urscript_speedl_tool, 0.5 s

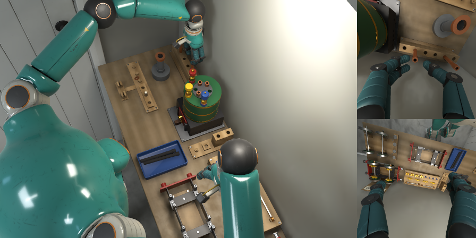R 124 873 273, 1 100 0, -61 1 80, 126, tips 0 -75 146, 12 74 147, -12 74 147. L 72 1102 880, 2 100 3, -53 -2 85, 26, tips 0 22 146, 12 -21 147, -12 -21 147. Base. Camera 1277, 2 87 48, 100 -2 0

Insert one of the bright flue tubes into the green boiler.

speedl(in_tool([0.000, 0.000, 0.000, 0.00, 0.00, 0.00]), a=5) # right
rq_move(0) # right
set_thumb([0.000, 0.000, 0.000]) # right
set_index([0.000, 0.000, 0.000]) # right
set_middle([0.000, 0.000, 0.000]) # right
speedl(in_tool([-0.005, -0.001, 0.061, 0.00, 0.00, 0.00]), a=5) # left
rq_move(202) # left
set_thumb([0.000, 0.000, 0.000]) # left
set_index([0.000, 0.000, 0.000]) # left
set_middle([0.000, 0.000, 0.000]) # left
set_base([0.000, 0.000, 0.000])
